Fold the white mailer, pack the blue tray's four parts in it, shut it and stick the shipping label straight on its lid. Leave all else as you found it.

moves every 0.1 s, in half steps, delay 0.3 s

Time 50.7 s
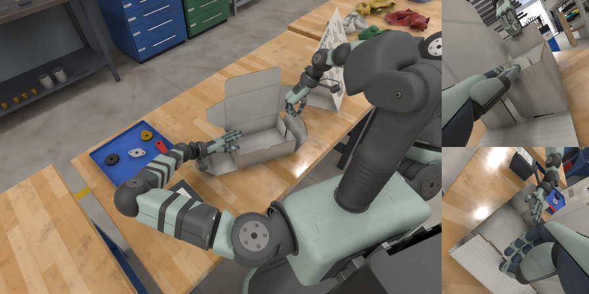C550 R552663424511599503405511472012t513525604i518549605m501550605r490551604e618587385 L491696405557582502439545435039t554425572i528377578m505368582r481376579e432636328

R575520517486508549500t500495500 Lr497502503
R564520513490508538500t500499500r500505500
R539514508495506522500 Lt503505504
Rr500501500 Lr497504505
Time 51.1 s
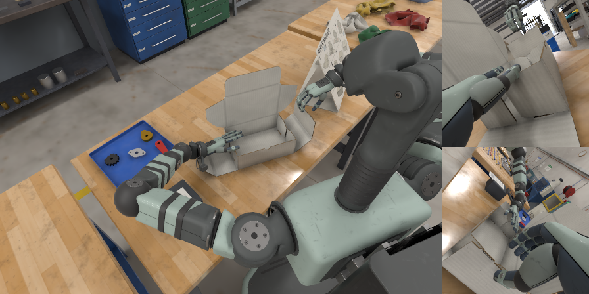C550 R564662428469595492408468476039t513512604i518565605m502564605r490563602e645606386 L491697405557582502439545435039t554425573i528377578m505368582r482376578e432636328

Lt503505504
Lt504506504r497505506
hold
R500500500 Lr497505506
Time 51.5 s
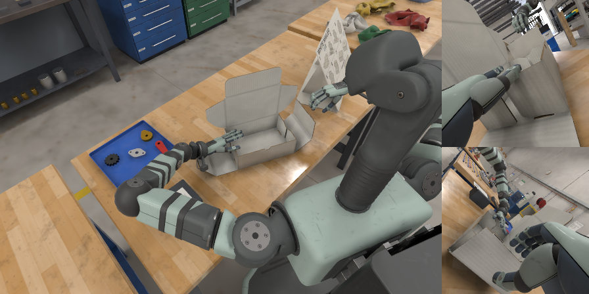C550 R574665430451587490416450481044t513511604i518567605m503568605r490568602e654618383 L491696405557582503438545435040t555425573i528377578m505368582r481374576e432636328

R500504500499500503500 Lt503506504
R499526507496498511500 Lr497504505
R497550512495496518500
R497560508497496517500 Lt503506504
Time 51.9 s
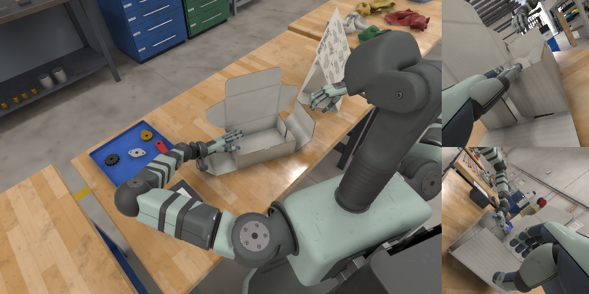C550 R573665430451587490415450481044t513511604i518567605m503568605r490568602e654617383 L491696405557582503438545435040t557425573i528377578m505368582r481376578e432636328

R494558501497498512500 Lt503506504
R476544492498500510500
R455528486499500507500 Lr497505506
R447512481498500505500
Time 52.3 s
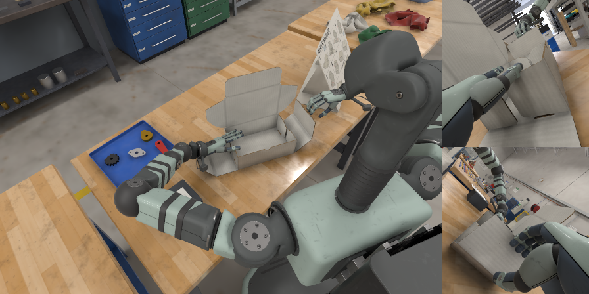C550 R573674432443581486421441481044t513511604i518567605m503568605r490568602e653626388 L491696405557582503438545436041t558426573i528377578m505368582r481375577e432636328

R444502480499502507500
R442496481499500507500 Lr497506506
R442496481
R442498481 Lt501506504
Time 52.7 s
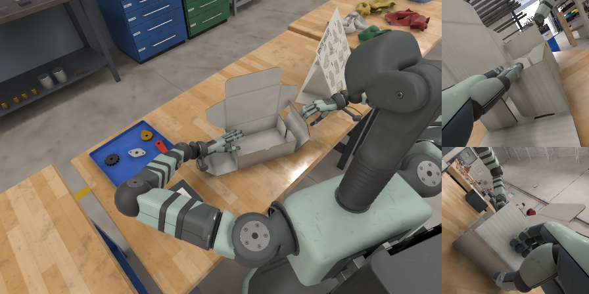C550 R565681429438577485425436482044t513511604i518567605m503568605r489568602e650630392 L491696405557582503438545436041t558427572i528377578m505368582r481375578e432636328

R447500483500502500500m501500500 Lt501506505r497503503
R453504485 Lr497502503
R461508488 Lr497502502
R472510493503496492500 Lr498502503
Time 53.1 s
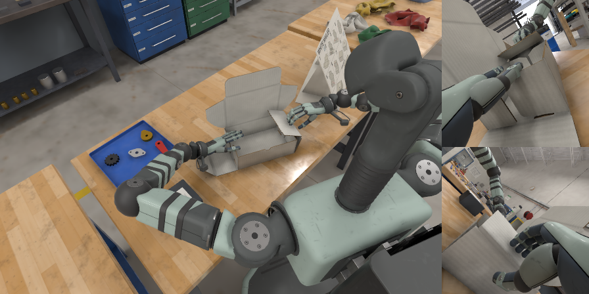C550 R552680425435574484428433482044t513511604i518568605m503568605r489568602e645630396 L491696405557582502438545435041t558426572i528377578m505368582r480378581e432636328

R484514499504492480500 Lt500505505
R484520499507494472500e473470509
R485522496509498467500t500506500i500498500m500499500r500497500
R487522495510498466500t500510500i500496500m500498500r500494500 Lt500504505
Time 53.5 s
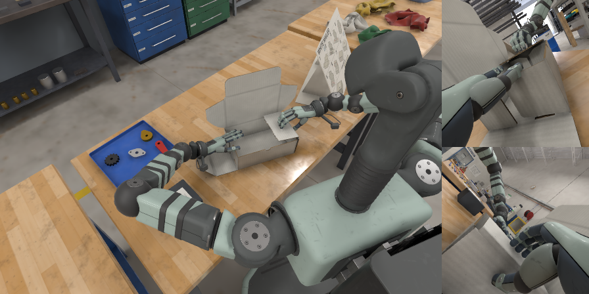C550 R545681423437576484426435482047t512508604i518568605m504568605r489568602e640629399 L491696405557582503438545436042t558427573i528377578m505368582r480376578e432636328

R489522496509498469500r500495500
R493516499505500482500t501510500 Lt499503504
R497508499r500499500 Lt500504504
Rt501507500 Lr498505505
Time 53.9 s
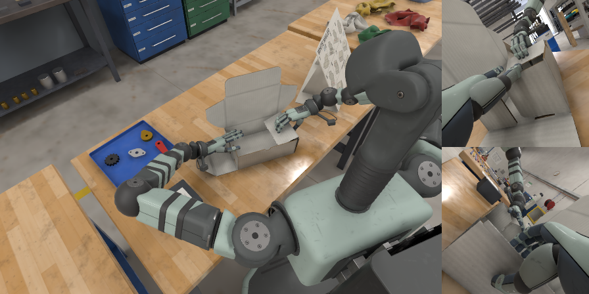C550 R543686423456589488414455476047t512508604i518567605m504567605r490565602e634620400 L491696405557582503438545435041t557426573i528377578m505368582r480375578e432636328

hold
R497504499499500498500r500499500 Lt501504503
R496506497503500492500 Lr499503503
R497510499504500485500 Lt502505504
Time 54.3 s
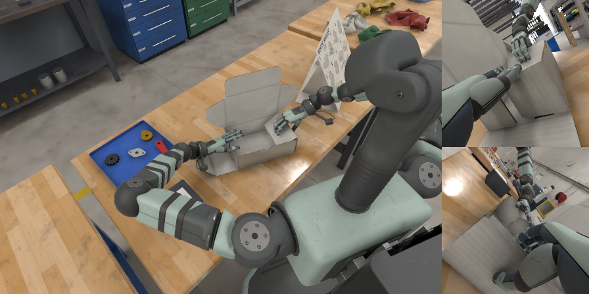C550 R543688423463593490411462475042t512511604i518565605m504566605r490564602e631617401 L491696405557582503438545435040t555425573i528377578m505368582r480376578e432636328

R497512499503500483500r500498500 Lt502505504
R499510498505500482500 Lr498502503
R502510499505500482500t501508499i499495500m500497500 Lt502504504
R503510501505500482500t501509499i499494500m500496500r500498500 Lr498501502
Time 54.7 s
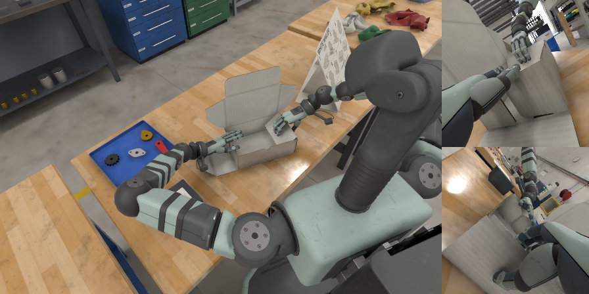C550 R543689423469595492409468474041t512512604i518565605m504566605r490564602e629615401 L491697405557582502438545435039t554424572i528377578m505368582r481378580e432636328

R503508501505500482500t501510499i500494500m500496500r500498500 Lt501504504
R503506501505500482500t500511499i500494499m500496500 Lt501504504
R503506501504500485500t501512498i500493498m500496499r500498500
R503506501502500490500t501512497i500493498m500495499 Lr498505506
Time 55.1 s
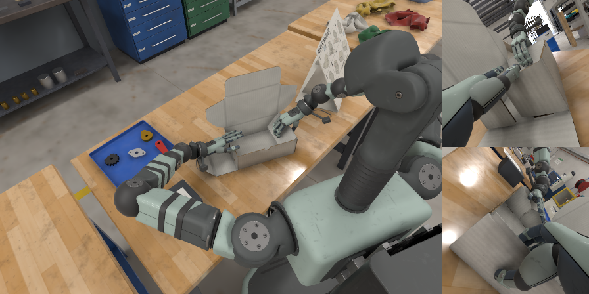C550 R543691423482598495405481473035t513515604i517562605m504564605r490562602e624610401 L491696405557582503438545435039t554424572i528377578m505368582r481375578e432636328

R503506501502500490500t501513497i500492498r500498500 Lt501503503r498505507
R504506500503500492500t501513497m500496499r500498500
R504506500502502495500t501513497i500491498m500496499r500498499 Lr498504505
R505508502t501514497i500490498m500495499r500497499 Lt502504503
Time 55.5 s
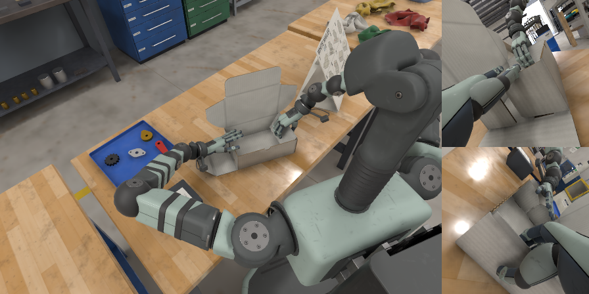C550 R544692423492600498404492473026t513520604i518558604m504560604r490560602e619606400 L491696405557582503438545435039t554424572i528377578m505368582r481374577e432636328

R505508502t501515496i499489498 Lr498506507
R507508501t501516496i499488498m500494499
Rt501517495i499488497 Lr497505506
Rt502517495i500486496m500493498r500497500 Lr497504505
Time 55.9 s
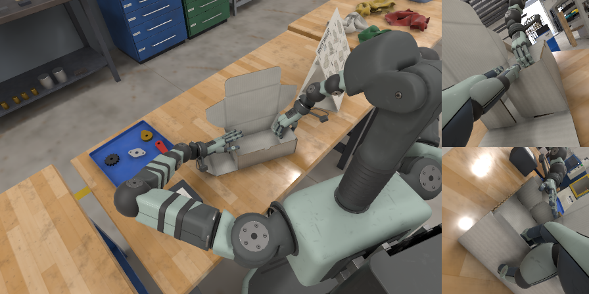C550 R544692424496600499404496473022t513523603i518557604m504558604r490558602e618605400 L491696405557582503438545435039t554424572i528377578m505368582r481375577e432636328

Rt502519494i500485495m500492498
hold
Rt502521493i499484495m500492498r500496499
R503508501
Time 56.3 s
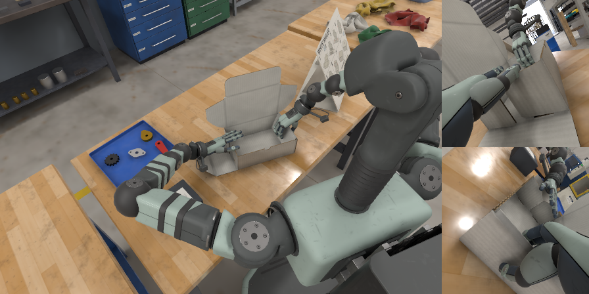C550 R545692424496600499404496473019t512525603i517556605m504557605r489557602e618605400 L491696405557582503438545436039t555424572i528377578m505368582r481375578e432636328

R503510501t502522491i499484494m500492496 Lr497506507
Rt503523491i500484494r501496499 Lr497507508
Rt503524491i500483494m500492497
Lr498505506
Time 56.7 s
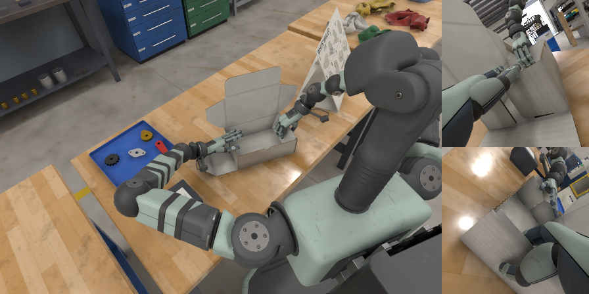C550 R545692424496600499404496473016t512526603i517554605m504555605r489556602e618605400 L491696405557582503438545436039t555425572i528377578m505368582r481375577e432636328

Rt503525489i499483493m500492497
Lt502503502r498505505
Rt503526488i498482492m500491496r500496499
hold
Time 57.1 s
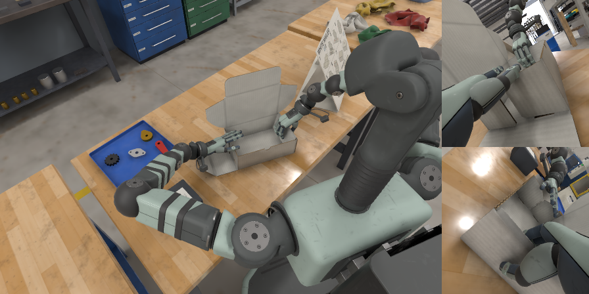C550 R545693424496600500404496473014t513527603i518553605m504554605r490555602e618605400 L491696405557582503438545436039t555424572i528377578m505368582r480377579e432636328

R500508500t503527487i499481492
R500510500 Lr498505505
Rt504528486i501480491m501491496r500495499
Lt502502501r498505504
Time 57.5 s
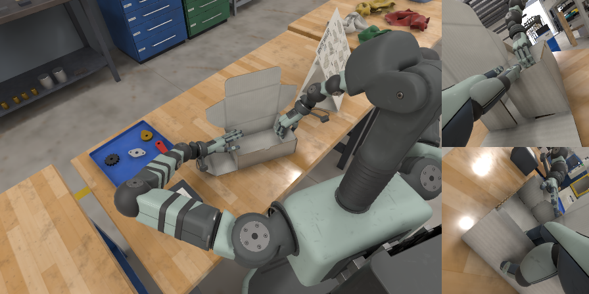C550 R545693424497600499404497473013t512528602i516553604m503554604r490554602e618605400 L491696405557582504438546436040t555425573i528377578m505368582r481376579e432636328

Lr497505504
Lr497505504
Lr497504503
Lt502501501r497504502
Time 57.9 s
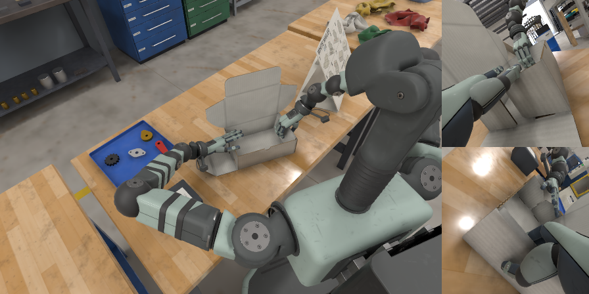C550 R546693424497600499404497473011t511529602i513552604m503553604r489554602e618605400 L491696405557582504438546436040t555425573i528377578m505368582r481376579e432636328

Rt504526488i503483493r501495498 Lr497503501
R496514502t503519493i503487495m500494497r501496499 Lt502502501
R496522500t502514496i503490497m500496498r500497499 Lt502504502r498501501
R496528497t501510497i501493498m500498499r500499500 Lt503505503
R498534496t501510497i500496499m500501501 Lt502505504r499501502
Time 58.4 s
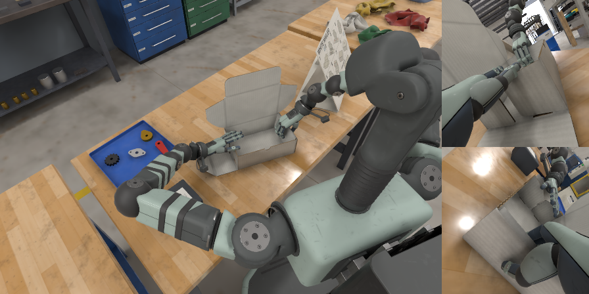C550 R546693424497600500404497473011t512529602i516552604m504553604r489553602e618605400 L491697404557582503438545435038t556423571i528377578m505368582r480378579e432637328

R499532498t501510497i500498499m500502501 Lt503506505r499502504
R500526500t502509498i500498500m500502501 Lt503506505
R502518499t502509498 Lt503507505r499504505
R501518497t502508498i500498499r500501500 Lt503507505r498505506
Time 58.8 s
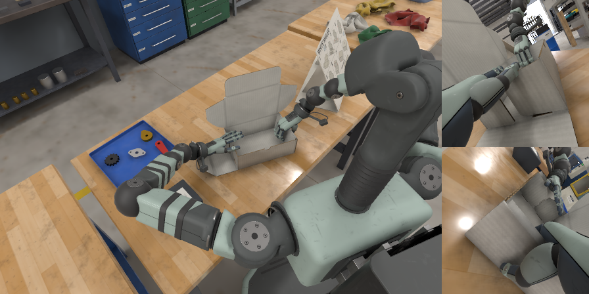C550 R545697424496600499404496473013t511525603i518550604m504552603r490552601e617607401 L491697404557582502438545435038t556423570i528377578m505368582r480376577e432637328

Ri500498499 Lr498505506
Rt502509498r500499500
Rr500499500 Lt503506505
Lt502506505
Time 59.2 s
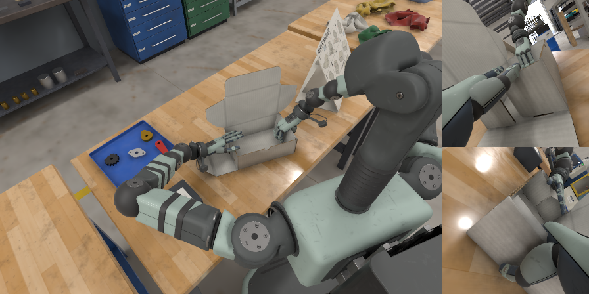C550 R545698424496600500404496473015t512524603i518551604m504553604r490553601e616608402 L491697405557582503438545435039t556425571i528377578m505368582r481376578e432636328

Rt502509498i499499500
Lt501505505
Rt502510497i499498499 Lt500504505
R504512498t503521493i500491497m500497499r500498500
R504506498t505532484i500484493m500493497r500496499 Lr498503504
R502504499t505533484m500493497 Lt501505504
R499500498t505533483i499484493m500493497r501495498 Lt502505504
Ri498486494m500495499 L501516493
L500510491
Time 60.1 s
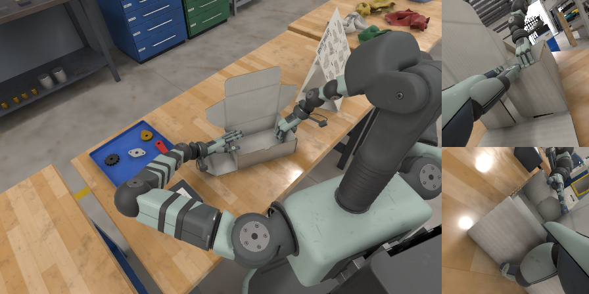C550 R545698424497600500404497474011t512526603i518549603m504551603r489551602e616608402 L491697405557582502438545435039t555425572i528377578m505368582r481376578e432637328

Rt506533483i500487494r500498500 L500504491t500503504
L501498493t501503503
R499500498 L502494495
Rr500497499 L502490495
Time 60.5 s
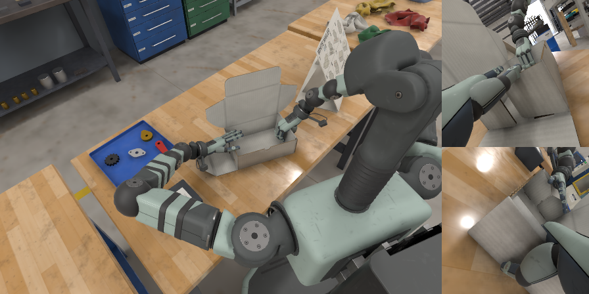C550 R545698424498600500404498473007t511527603i515546603m503548603r490548601e616607401 L491696405557582502438544435041t556426573i528377578m505368582r481376579e432636327

L502490495t502500499
Rt505531483 Lt502498497r501500500
Lt501498497r501499499
Lr501499498
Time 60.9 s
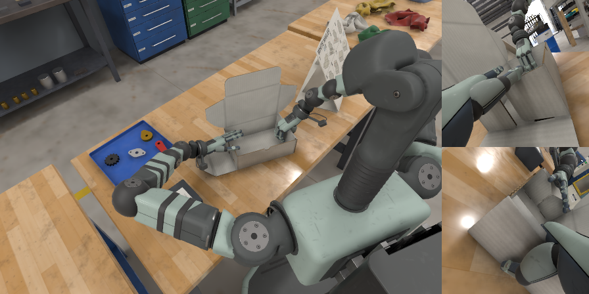C550 R545698424498600500404498473006t512529603i518546603m503548603r490548601e616607401 L491694404557582501438543434043t556428576i528377578m505368582r479378582e432635326

Lr501499498
Lr501499499
Rr500497499 L502502499
Lr500499499
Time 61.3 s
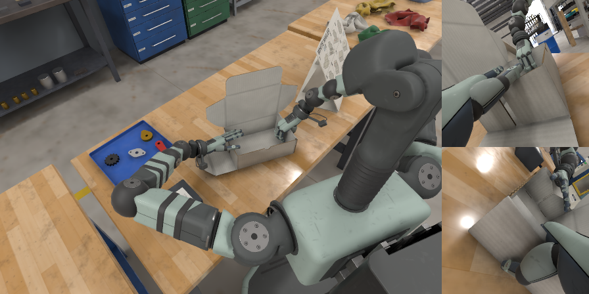C550 R545698424498600500404498473005t512529603i518546603m503548603r490548601e616607401 L491694404557582501438543434041t558427573i528377578m505368582r480377580e432634326

hold
hold
R502510499t505527486i498489495 L504500498r500501501
R502520499t503520491i498493497m500499499r500498500
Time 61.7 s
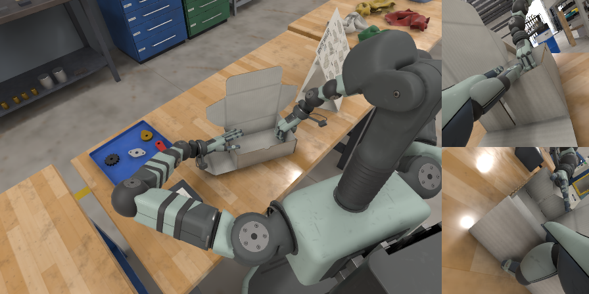C550 R545698424498600500404498473005t512530603i518546603m503548603r490548601e616607401 L491694404557582501438543434041t558426573i528377578m505368582r481375578e432634326

R502524499t503515495i499497499m500502501r500499500
R502526499496500502500t502511496i501499499
Rt502509497i501500500m500503501
R504526498t501508498i500501501r500500501
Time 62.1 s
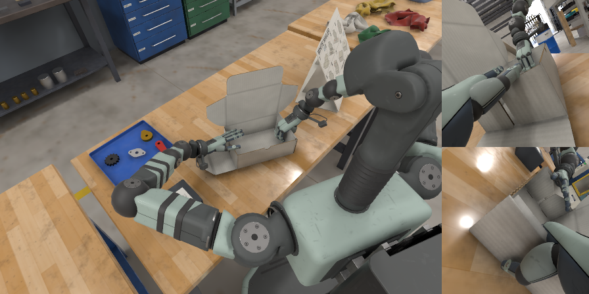C550 R545698424497600501404498473005t512529603i516546603m503547603r490547601e616608401 L492694403557582501438543434041t557426573i528377578m505368582r481376578e432634326

Rt501506499i500502501m500502501
Rt501506499
Rt501506498m500501500
Rt501506498i500501500m500501500r500501500 L501500502
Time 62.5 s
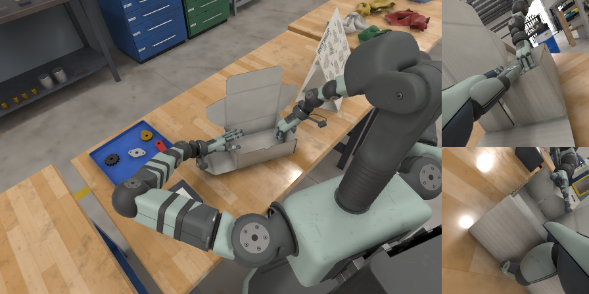C550 R544699424497600501404497473009t513527603i517547604m503550604r489548602e615608402 L491694403557582501438543434041t558426573i528377578m505368582r481376579e432634327

hold
Rt500506499i500501500
Rt500505499r500499499
hold
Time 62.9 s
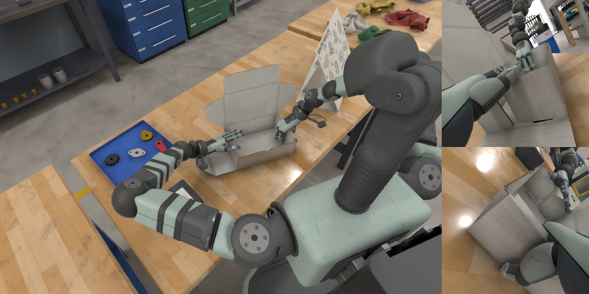C550 R544699424497600501404497473012t513525604i517549604m503552604r489549602e615608402 L491694403557582501438543434041t558427573i528377578m505368582r481376579e432634327

R508520498t500503500i500503501m500503501r500502500 L501502502
R508516498t500495500i500510501m500509501r500509501 L501506502
R506508499t500488501i500516502m500514501r500512500 L503506501
R507498501t500487500i500515500m500513500r500515500
R509488500t500490500i500509500m500508500r500511499
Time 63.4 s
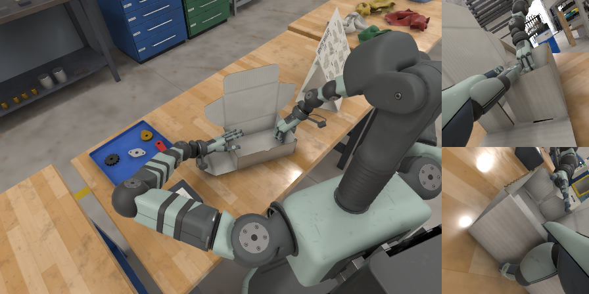C550 R544699424497600501404497473015t512525604i517551604m503553605r489550602e615608402 L491694404557582501438543434041t558427573i528377578m505368582r481376579e432635327

R506478499r500509499
R503460496r500506499e514488491 L501500497
R501442497r500502500
R501428497r500499500
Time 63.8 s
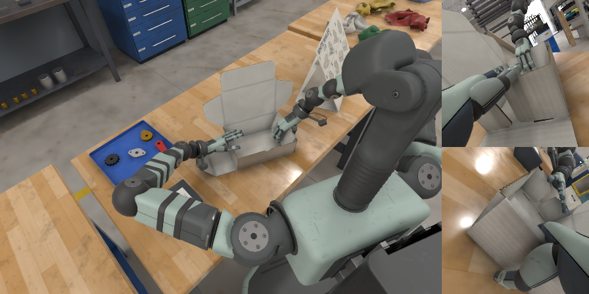C550 R545697424497600499404497473042t512512604i518567605m503567605r489567602e616607401 L491695404557582501438543434041t558427573i528377578m505368582r481376578e432635327

R499422498 Lt499499500
R477430489500498500500
R446448475501496497500
R426470467502496495500
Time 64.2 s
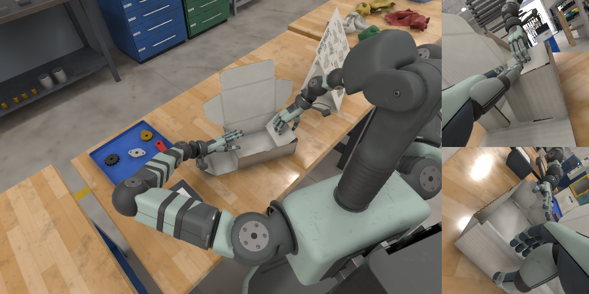C550 R545683424497600499404497473044t512511604i518567605m503568605r489569602e620602397 L491695404557582501438543434041t558427573i528377578m505368582r481376578e432635327

R421490465502496495500
R446498475
R480500490
Lt499500501
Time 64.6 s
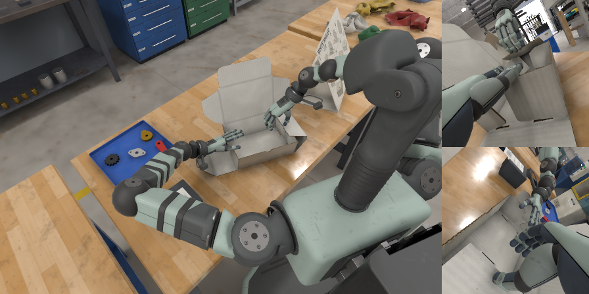C550 R533674418500600500404500471044t512511604i518567605m503568605r489569602e613596394 L491695404557582501438543434041t558426572i528377578m505368582r481376578e432635327

hold
Lt499501501
hold
hold
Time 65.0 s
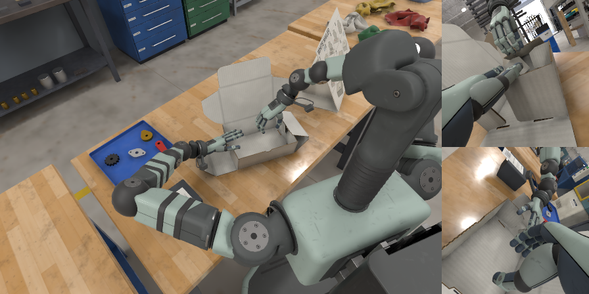C550 R528674416500600500405500470044t512511604i518567605m503568605r489569602e608595395 L491695404557582501438543434041t558426572i528377578m505368582r481376578e432635327

R504500500
hold
R504500498
hold
